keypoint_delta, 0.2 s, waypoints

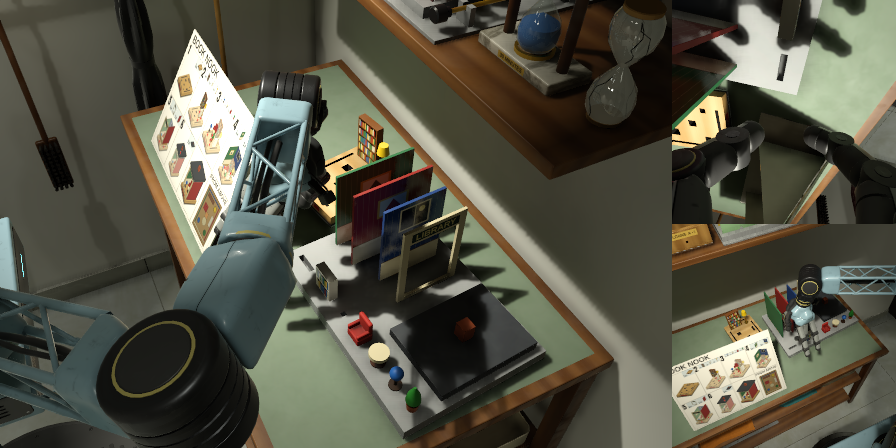R -78 795 817, -5 97 22, -78 10 -62, 36, tips 0 -31 175, 30 124 157, 0 29 178, -30 125 157. Base. Camera 973, 0 71 70, 100 0 0

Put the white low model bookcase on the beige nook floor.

R522523456497503493486497494t500500500i500499501m500500500r500500500 B500500500
